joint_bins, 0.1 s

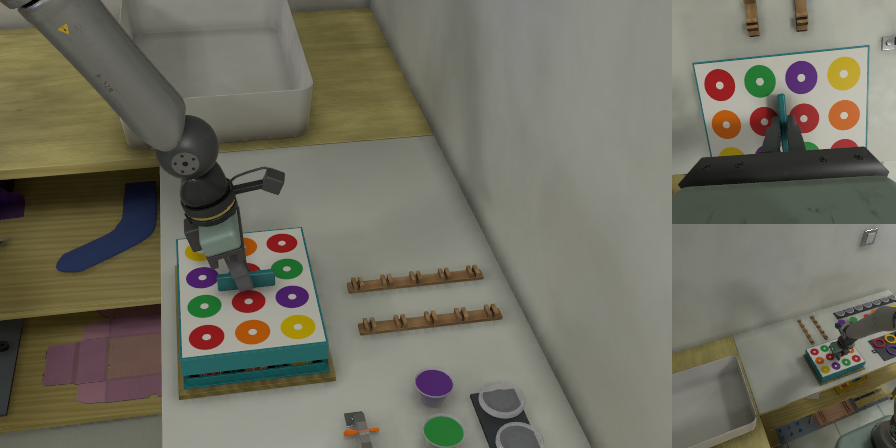R joints 3 23 1 126 2 17 -4, 499 -16 83, 25 1 -97, 0 -100 0, 9. Torso joints 500. Camera 471 -909 843, 14 79 -60, 99 -17 1

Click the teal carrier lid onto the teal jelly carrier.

127 129 128 128 128 127 128 0 128
